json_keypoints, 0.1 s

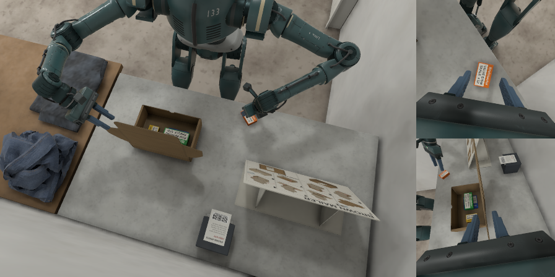R 533 -208 1084, 11 66 -74, 99 -3 13, 29. L 286 261 879, -24 -20 -95, -63 77 0, 65. Base. Camera 809 218 1951, -32 -9 -94, -23 97 -2
{"right": {"points": [519.6, -287.4, 1173.0, 508.6, -207.3, 1080.9, 557.2, -208.6, 1087.1]}, "left": {"points": [315.6, 285.0, 993.1, 259.5, 293.9, 879.3, 313.2, 228.5, 879.1]}, "base": [0.0, 0.0, 0.000]}

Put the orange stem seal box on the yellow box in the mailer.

{"right": {"points": [519.4, -287.3, 1173.0, 508.6, -207.2, 1081.0, 557.2, -208.5, 1087.2]}, "left": {"points": [316.3, 284.3, 975.2, 260.2, 293.2, 861.3, 314.0, 227.9, 861.1]}}
